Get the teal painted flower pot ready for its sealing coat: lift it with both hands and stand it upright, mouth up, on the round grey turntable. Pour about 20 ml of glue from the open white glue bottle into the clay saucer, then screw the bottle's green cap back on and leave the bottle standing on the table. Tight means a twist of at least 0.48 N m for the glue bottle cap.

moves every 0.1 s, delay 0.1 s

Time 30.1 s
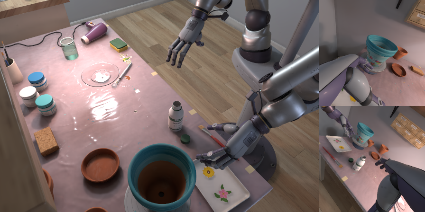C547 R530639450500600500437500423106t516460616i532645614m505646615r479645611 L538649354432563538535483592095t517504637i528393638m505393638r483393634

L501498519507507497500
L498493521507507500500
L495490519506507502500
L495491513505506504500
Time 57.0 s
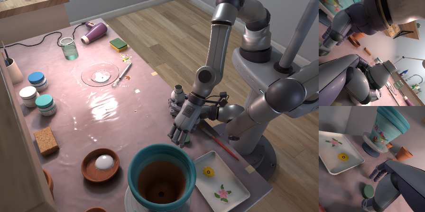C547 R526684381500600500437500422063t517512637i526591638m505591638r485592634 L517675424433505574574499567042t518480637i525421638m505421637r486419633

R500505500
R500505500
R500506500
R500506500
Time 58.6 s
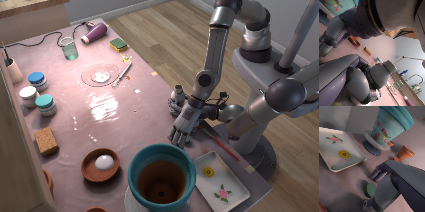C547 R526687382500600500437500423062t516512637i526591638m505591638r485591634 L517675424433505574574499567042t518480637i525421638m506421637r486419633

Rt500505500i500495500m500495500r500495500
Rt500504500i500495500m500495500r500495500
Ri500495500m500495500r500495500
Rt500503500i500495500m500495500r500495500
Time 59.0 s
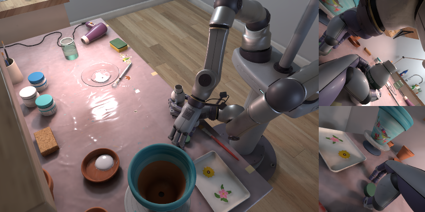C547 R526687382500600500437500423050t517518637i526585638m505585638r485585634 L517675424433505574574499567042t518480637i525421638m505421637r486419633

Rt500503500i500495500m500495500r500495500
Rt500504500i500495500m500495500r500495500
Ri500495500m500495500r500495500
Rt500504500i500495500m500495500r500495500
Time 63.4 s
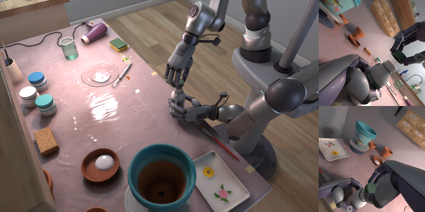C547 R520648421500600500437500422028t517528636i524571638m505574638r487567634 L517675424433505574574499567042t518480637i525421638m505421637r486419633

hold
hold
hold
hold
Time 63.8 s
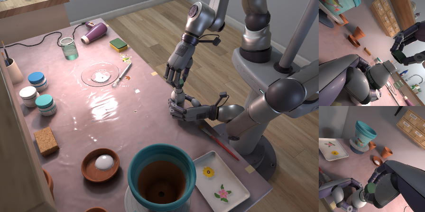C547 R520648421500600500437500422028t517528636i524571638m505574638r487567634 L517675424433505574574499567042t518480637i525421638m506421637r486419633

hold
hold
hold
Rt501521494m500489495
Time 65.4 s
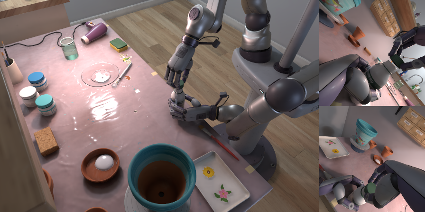C547 R520651422500600500437500423028t517528636i524571637m505574638r487567634 L517675424433505574574499567042t518480637i525421638m506421637r486419633

R500506500
R500505500
R500505500
R500505500
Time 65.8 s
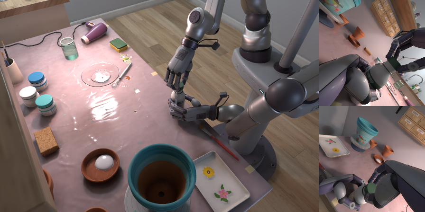C547 R520653422500600500437500422028t517528636i524571637m506574638r487567634 L517675424433505574574499567042t518480637i525421638m506421637r486419633

R500505500
R500505500
R500500500t500523493i499487496m500488495
Rt501527492i499486496
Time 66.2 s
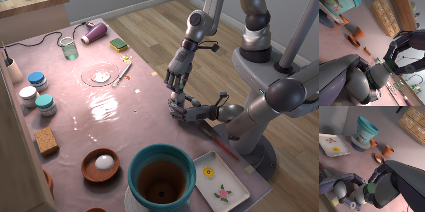C547 R520655422500600500437500423028t517527636i524571637m506574637r487567634 L517675424433505574574499567042t517480637i525422638m505421637r486419634

hold
hold
Rt501526492
hold
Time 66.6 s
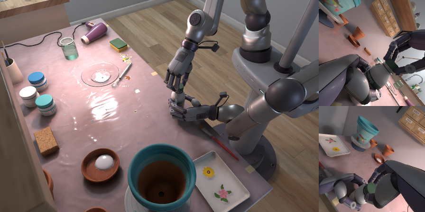C547 R520655422500600500437500423028t517528636i524571638m506574637r487567634 L517675424433505574574499567042t517480637i525422638m506421637r486419633

hold
hold
hold
R500501500500512499500
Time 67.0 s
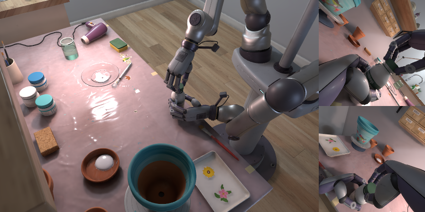C547 R520655422500600500437500423028t517528636i524571638m505574637r487567634 L517675424433505574574499567042t517480637i525422638m506421637r486419633

R499501499500531499500
R499501499500543500500t502528491i499485495m500487495
R499501499500547501500t504531489i499483494m500485494
R498502500500547500500
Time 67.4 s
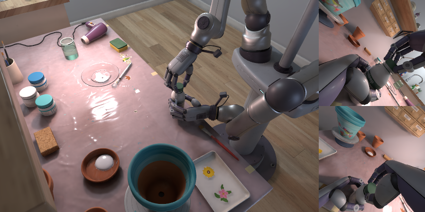C547 R520655422501600500412501452028t515528636i524571638m505574638r487567634 L517675424433505574574499567042t517480637i525422638m505421637r486419633

R499502500500548500500t504531490
R499502500501548500500
R500502500501547500500
R500502501501547500500
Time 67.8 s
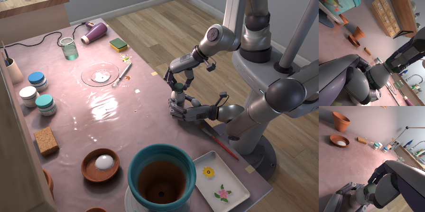C547 R519655422500600499402501521028t515528636i524570638m506574637r487567634 L517675424433505574574499567042t517480637i525422638m505421637r486419633

R500502501501547500500
R501503501500547499500
R501503501500547499500
R501503501501535499500
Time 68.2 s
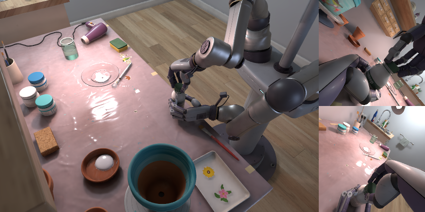C547 R519655422500600499439500579028t515528636i524570638m505574637r487567634 L517675424433505574574499567042t517480637i525422638m506421637r486419633

R502503500501516499500
Rt505531489
hold
hold
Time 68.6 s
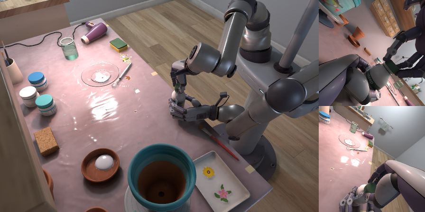C547 R519655423500600501467499594028t516528636i524570638m506574637r487567634 L517675424433505574574499567042t517481637i525422638m506421637r486419634

hold
hold
R500500500500500500500
hold
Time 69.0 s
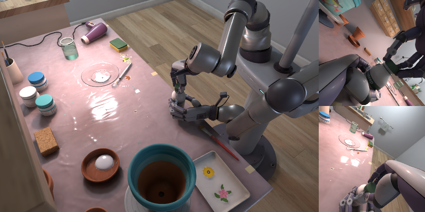C547 R519655423500600501467499594028t517528636i524570638m506574637r487567634 L517675424433505574574499567042t517481637i525422638m506421637r486419634

hold
hold
R500500500
hold
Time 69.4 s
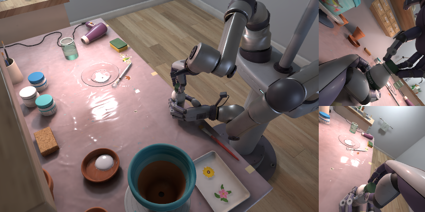C547 R519655423500600501467499594028t517528636i524570638m506574637r487567634 L517675424433505574574499567042t517481637i525422638m505421637r486419634

hold
hold
hold
R501501499t502518495i499491497m500492497
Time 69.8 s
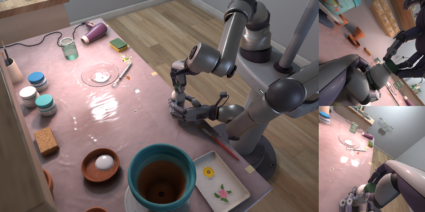C547 R519655423500600501467499594028t517528636i524570638m505574637r487567634 L517675424433505574574499567042t517481637i525422638m505421637r486419634

R501503498499499500500t500502500i500499500m500499500
Rt500499500i500501500m500501500r500501500
Rt500498500i500501500m500501500r500502500
R502503500500499499500t500498500i500501500m500502500r500503500
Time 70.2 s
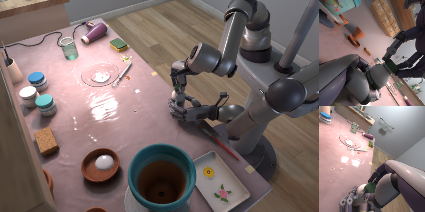C547 R519655423500600500466499594031t517526637i524572638m505575638r487567634 L517675424433505574574499567042t517481637i525422638m505421637r486419634

R503502501500496499500t500498500i500502500m500502500r500504500
R502501500500480500500t500493500i501509500m500508500r499510500
R501501499500463500500t500493500i501511500m500509500r499514500
R501500499500454500500t500495500i501510500m500505500r499511500
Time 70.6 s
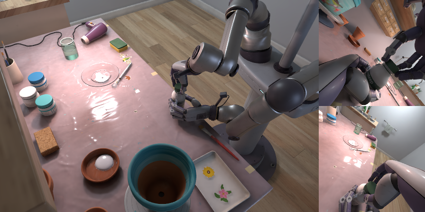C547 R520656423500600501454500589037t517524637i525576638m506578638r486573634 L517675424433505574574499567042t517481637i525422638m506421637r486419634

R501499500499453500500i500503500r499507500
R501499500499453500500r500502500
R500500500499452500500
R501500500500453500500t500501500
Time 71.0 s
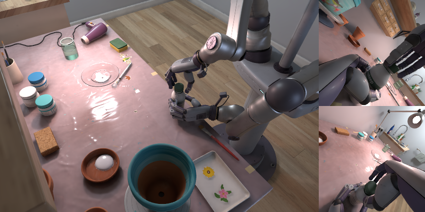C547 R520656423500600501408500539049t516519637i525584638m505584638r485584634 L517675424433505574574499567042t517481637i525422638m505421637r486419634

R501500501500453500500
R501500501499452500500
R501500501499452500500t500503500i500497500m500497500r500497500
R501500501499453500500t500505500i500495500m500495500r500495500
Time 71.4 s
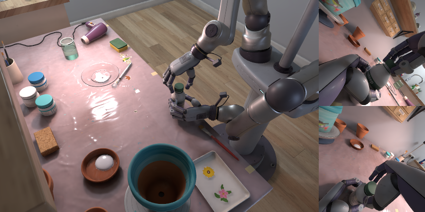C547 R520656423500600501405500470048t517519637i525584638m506584638r485584634 L517675424433505574574499567042t517481637i525422638m505421637r486419634

R500500501499456499500i500495500r500495500
R499499501499473500500t500504500i500495500m500495500r500495500
R498499500499490500500t500503500i500495500m500495500r500495500
Rt500503500i500495500m500495500r500494500
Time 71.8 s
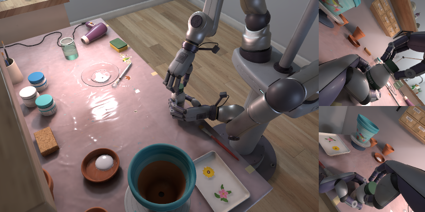C547 R521656423500600500437500422038t517524637i525579638m506578638r486579634 L517675424433505574574499567042t517481637i525422638m505421637r486419634

R499500500500501500500t500504500i500495500m500495500r500495500
Rt500504500i500495500m500501500r500495500
Rt500499500i499495500m500501500r500495500
Rt501511497i500494498m500495498
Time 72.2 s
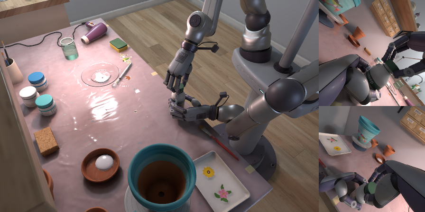C547 R520656423500600500438500422032t517526637i524573638m506575638r486572634 L517675424433505574574499567042t517481637i525422638m505421637r486419633

Rt502522494i499488496m500491497
Rt501516496i499492497m500494498
Rt501518496i499490497m500494498
Rt502520495i499488497m500492498
